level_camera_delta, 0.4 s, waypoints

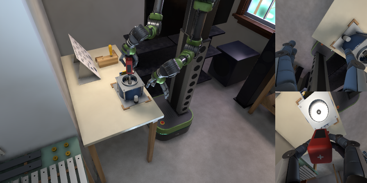R -51 724 966, 0 100 -1, 100 0 -2, 35, tips 0 -27 145, 12 25 146, -12 26 145. L 129 828 829, 0 100 0, -81 -1 58, 126, tips 0 75 146, 12 -74 146, -12 -74 147. Base. Camera 1867, 0 71 70, 100 -1 0

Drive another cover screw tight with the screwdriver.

R589504542500472500486t500533487i500473490m500472489 L500500500500502500499t500500500i500500500m500500500 B500500500
